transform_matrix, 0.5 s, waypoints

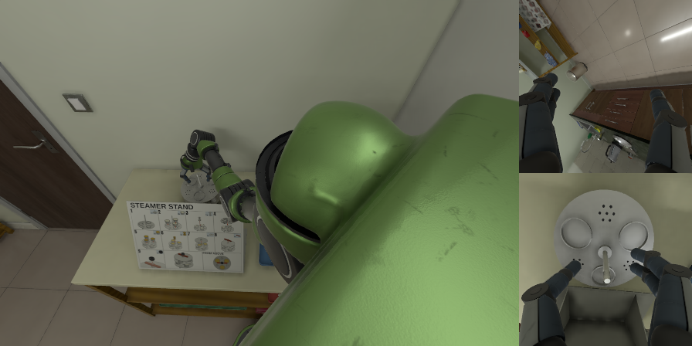R 645 -494 136, -1 -4 -100, -74 -67 4, 71, tips 0 -45 145, 12 44 147, -12 43 147. L 531 582 229, 49 31 -81, -87 19 -46, 126, tips 0 75 145, 12 -74 147, -12 -74 147. Base. Head -60 49. Camera 74 -68 932, 33 -57 -75, -87 -50 0
right matrix: 0.670 -0.743 -0.013 0.645 -0.742 -0.669 -0.042 -0.494 0.023 0.038 -0.999 0.136; gripper: 0.071; thumb: 0.000 -0.045 0.145; index: 0.012 0.044 0.147; middle: -0.012 0.043 0.147
left matrix: -0.015 -0.869 0.495 0.531 -0.933 0.190 0.306 0.582 -0.360 -0.457 -0.813 0.229; gripper: 0.126; thumb: 0.000 0.075 0.145; index: 0.012 -0.074 0.147; middle: -0.012 -0.074 0.147
base: 0.000 0.000 0.000
head: -1.047 0.854

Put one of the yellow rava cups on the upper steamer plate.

right matrix: 0.564 -0.825 -0.013 0.564 -0.824 -0.563 -0.067 -0.522 0.048 0.049 -0.998 0.227; gripper: 0.074; thumb: 0.000 -0.046 0.145; index: 0.012 0.045 0.147; middle: -0.012 0.045 0.146
left matrix: -0.014 -0.868 0.496 0.531 -0.933 0.190 0.306 0.583 -0.360 -0.458 -0.813 0.229
